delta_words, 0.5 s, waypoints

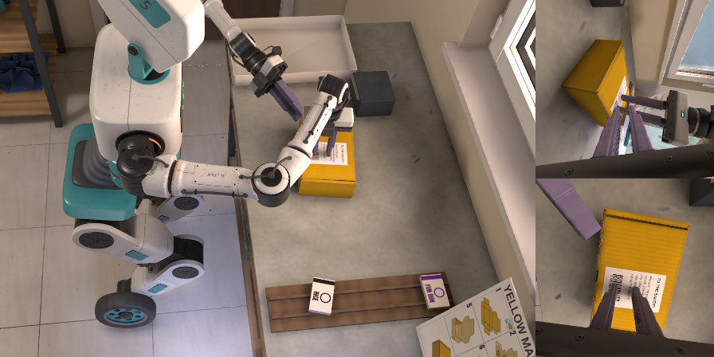R 262 1527 1115, 3 100 0, 100 -3 -2, 28. L 198 1493 1213, 64 27 -72, 38 -93 -1, 16. Base. Camera 1613, 6 83 55, 100 -7 0

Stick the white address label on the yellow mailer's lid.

R left 4 up 45 near 12 tipaway 0 open 32 L left 4 up 23 away 81 tipaway 0 open 34 B500500500
